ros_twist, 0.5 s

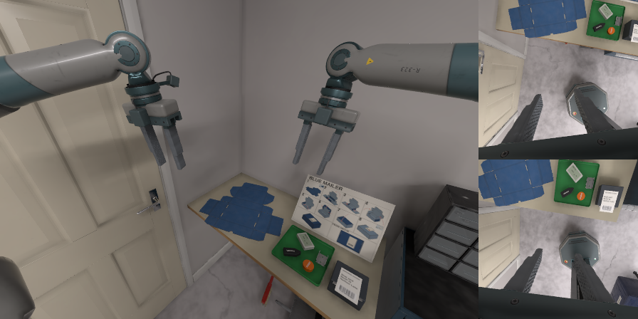R 619 25 590, -10 15 -98, -33 -94 -11, 61. L 462 380 603, 13 -6 -99, -2 -100 6, 61. Base. Head 23 27. Camera 140 39 828, 82 34 -45, 38 -92 0

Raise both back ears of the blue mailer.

right_twist: {linear: {x: 0.040, y: -0.043, z: -0.135}, angular: {x: 0.44, y: 0.75, z: -1.38}}
right_gripper: {position: 0.007}
left_twist: {linear: {x: 0.212, y: -0.089, z: -0.199}, angular: {x: -0.37, y: -0.55, z: -0.06}}
left_gripper: {position: 0.007}
cmd_vel: {linear: {x: 0.000, y: 0.000}, angular: {z: 0.000}}
head: {pan: 0.00, tilt: 0.00}
